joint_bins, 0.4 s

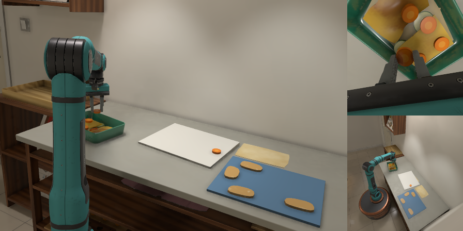R joints -29 3 102 -1 74 -16, 608 298 100, 0 -1 -100, -71 71 -1, 32. Camera -574 -574 600, 87 35 -33, 40 -92 7

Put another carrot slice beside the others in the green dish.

128 128 128 128 128 128 71
